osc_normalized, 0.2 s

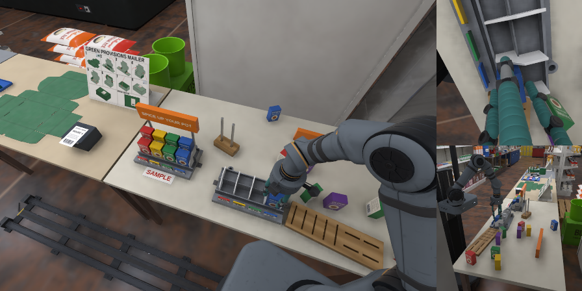R 358 173 99, 1 0 -100, 74 68 1, 54. Base. Camera 2 207 816, 50 31 -81, 52 -85 0

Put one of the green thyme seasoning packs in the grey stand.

[-0.001, 0.000, 0.025, 0.000, 0.000, 0.000, 0.15, 0.000, 0.000, 0.000]
